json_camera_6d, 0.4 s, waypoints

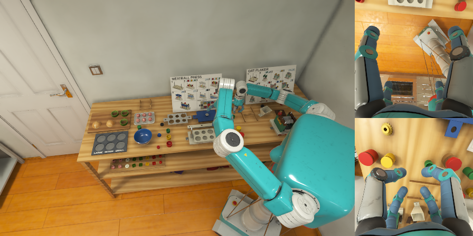R 434 -61 1413, 4 66 75, 51 -66 55, 37, tips 0 -25 123, 26 0 123, 0 25 123, -25 0 123. L 234 -12 1043, 3 65 76, 58 -63 52, 126, tips 0 73 123, 73 0 123, 0 -73 123, -73 0 123. Base. Camera 1211, -4 -65 -76
{"right": {"position": [0.434, -0.061, 1.413], "rotation": [-0.859, -0.360, 0.363, 0.510, -0.659, 0.553], "gripper": 0.037, "thumb": [0.000, -0.025, 0.123], "index": [0.026, 0.000, 0.123], "middle": [0.000, 0.025, 0.123], "ring": [-0.025, 0.000, 0.123]}, "left": {"position": [0.234, -0.012, 1.043], "rotation": [-0.817, -0.420, 0.394, 0.575, -0.635, 0.516], "gripper": 0.126, "thumb": [0.000, 0.073, 0.123], "index": [0.073, 0.000, 0.123], "middle": [0.000, -0.073, 0.123], "ring": [-0.073, 0.000, 0.123]}, "base": [0.000, 0.000, 0.000]}

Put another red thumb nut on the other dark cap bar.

{"right": {"position": [0.440, -0.066, 1.412], "rotation": [-0.868, -0.347, 0.355, 0.495, -0.666, 0.558], "gripper": 0.037, "thumb": [0.000, -0.026, 0.123], "index": [0.026, 0.000, 0.122], "middle": [0.000, 0.025, 0.122], "ring": [-0.026, 0.000, 0.123]}, "left": {"position": [0.233, -0.012, 1.043], "rotation": [-0.817, -0.420, 0.394, 0.575, -0.635, 0.516], "gripper": 0.126, "thumb": [0.000, 0.073, 0.123], "index": [0.073, 0.000, 0.123], "middle": [0.000, -0.073, 0.123], "ring": [-0.073, 0.000, 0.123]}, "base": [0.001, 0.000, -0.003]}
